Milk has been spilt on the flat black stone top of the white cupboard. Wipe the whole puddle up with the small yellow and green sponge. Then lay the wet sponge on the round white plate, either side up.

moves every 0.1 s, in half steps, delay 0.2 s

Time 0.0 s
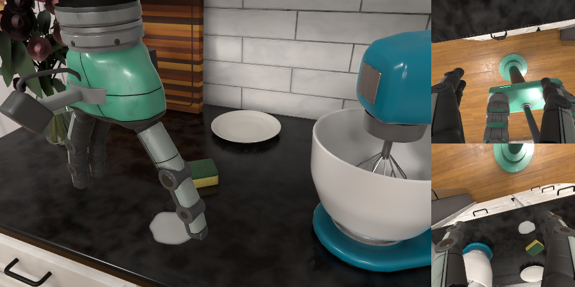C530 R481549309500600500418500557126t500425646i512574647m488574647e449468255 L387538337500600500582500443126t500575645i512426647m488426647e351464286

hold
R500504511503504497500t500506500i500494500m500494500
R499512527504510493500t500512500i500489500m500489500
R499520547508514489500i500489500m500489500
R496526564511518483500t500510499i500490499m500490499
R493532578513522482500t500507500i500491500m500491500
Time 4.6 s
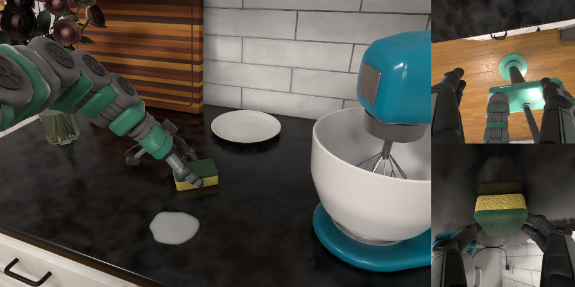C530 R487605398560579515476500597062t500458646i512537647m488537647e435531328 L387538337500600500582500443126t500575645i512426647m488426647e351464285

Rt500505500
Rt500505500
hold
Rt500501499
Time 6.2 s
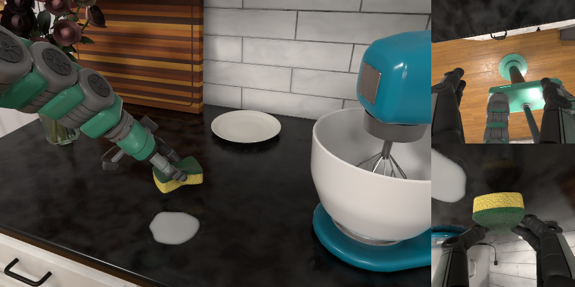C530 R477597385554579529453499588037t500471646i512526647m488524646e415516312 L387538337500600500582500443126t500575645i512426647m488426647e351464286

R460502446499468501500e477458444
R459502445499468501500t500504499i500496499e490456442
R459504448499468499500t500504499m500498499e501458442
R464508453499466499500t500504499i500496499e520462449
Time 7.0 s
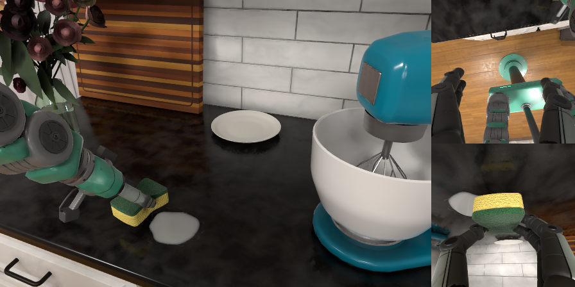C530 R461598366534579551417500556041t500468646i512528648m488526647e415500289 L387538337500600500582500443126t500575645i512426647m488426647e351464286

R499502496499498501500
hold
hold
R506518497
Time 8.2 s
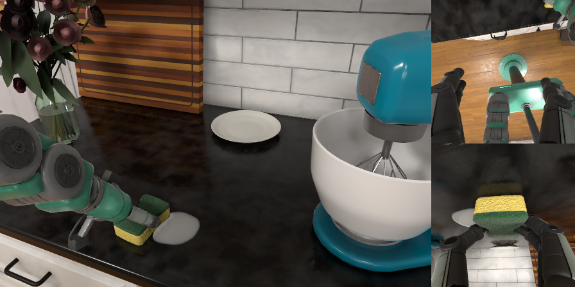C530 R465606361532579553414500552043t500468646i512529647m488527647e423502290 L387538337500600500582500443126t500575645i512426647m488426647e351464285

R541504476
R541504473
R541502473
R542502474
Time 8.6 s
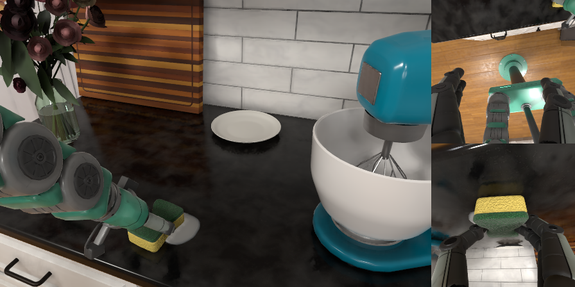C530 R473606357532579553414500552043t500468646i512529647m488527647e431501287 L387538337500600500582500443126t500575645i512426647m488426647e351464285

R544502476
R542502477
R544500481
R542500497
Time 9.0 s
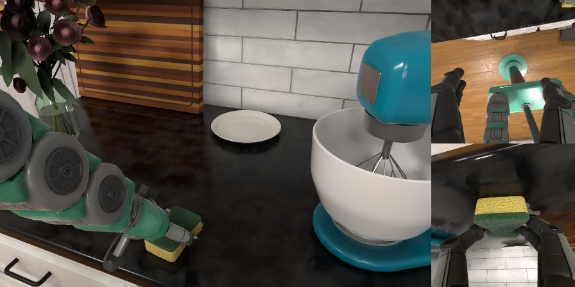C530 R482606351531579553414500552043t500468646i512529647m488528647e440499284 L387538337500600500582500443126t500575645i512426647m488426647e351464285

R540502517
R531502531
R520500540
R500502540
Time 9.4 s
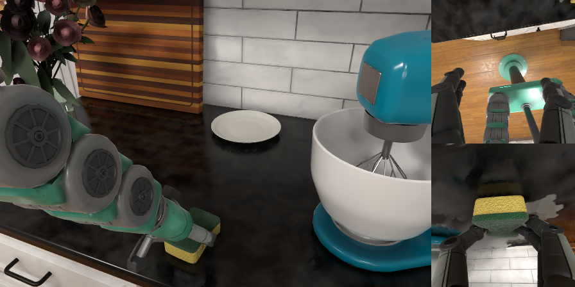C530 R490606354531579553414500552043t500468646i512528647m488527647e448500285 L387538337500600500582500443126t500575645i512426647m488426647e351464285

R479502535
R468502533
R462500530
R459500527
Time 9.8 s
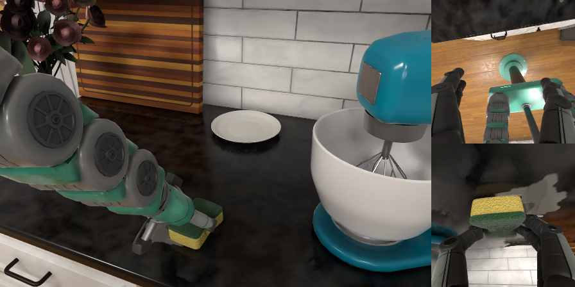C530 R487606361532579552415500552043t500467646i512527647m488526647e444501291 L387538337500600500582500443126t500575645i512426647m488426647e351464285

R458500526
R458500526
R458502526
R459502524
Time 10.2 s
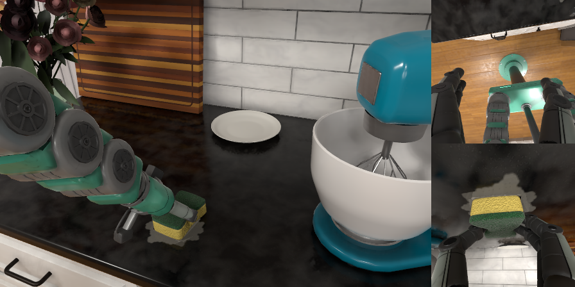C530 R478606367532579553415500552043t500467646i512527647m488526647e435503295 L387538337500600500582500443126t500575645i512426647m488426647e351464285

R460502523
R465502521
R472500517
R483488511
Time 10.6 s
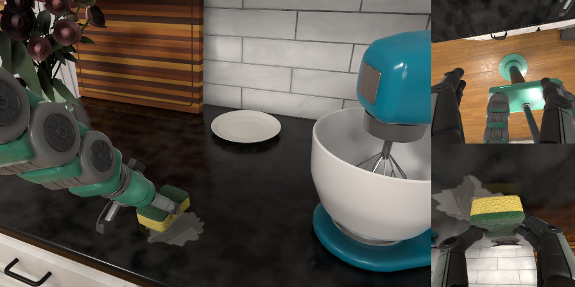C530 R470606372532579553415500552043t500467646i512527647m488526647e427504298 L387538337500600500582500443126t500575645i512426647m488426647e351464285

R494476509
R506462514
R513456521
R516466521
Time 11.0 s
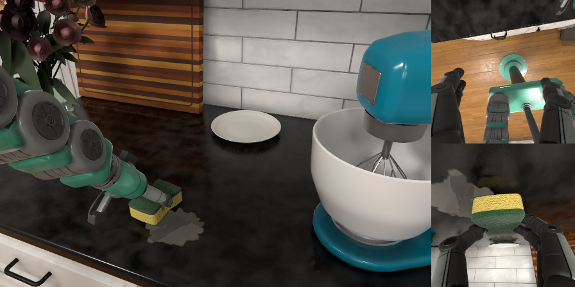C530 R469599375532579553414500552043t500467646i512527647m488526647e426502297 L387538337500600500582500443126t500575645i512426647m488426647e351464285

R514478520
R507488513
hold
hold
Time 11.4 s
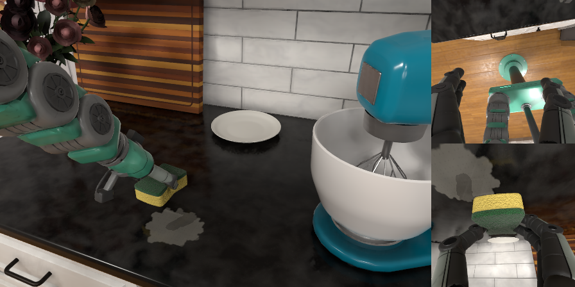C530 R471595378532579553415500552043t500467646i512527647m488526647e429499297 L387538337500600500582500443126t500575645i512426647m488426647e351464285

hold
R509500514501498499500
R520498531
R531498542501498499500
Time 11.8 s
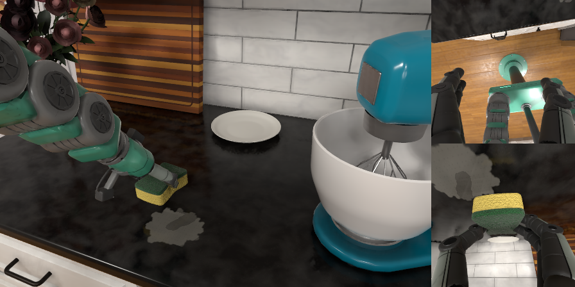C530 R472595379532579553414500551043t500467646i512527647m488526647e430500298 L387538337500600500582500443126t500575645i512426647m488426647e351464285

R538494552504496499500
R544492566504494499500
R551496573504494499500e551524548
R553494580
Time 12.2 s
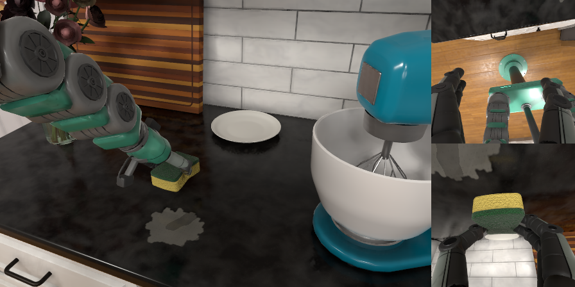C530 R480594391531578555413500549043t500467646i512527647m488526647e439502306 L387538337500600500582500443126t500575645i512426647m488426647e351464285

R554494579504496499500
R555494580506494497500
R554492582506494497500
R555496580504496499500
